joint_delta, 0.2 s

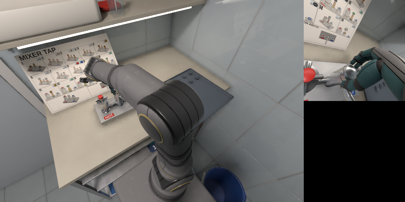R joints 104 -2 112 110 -35 51 71, 479 -6 138, -1 0 -100, 72 -69 0, 42, tips 13 12 105, 21 66 105, 5 67 105. Torso joints 465. Base. Head -34 50. Camera 3 116 593, 53 -36 -76, -56 -83 0

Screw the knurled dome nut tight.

R456727467562414390182501t500500500i500499500m500500500 B500500500 E499500
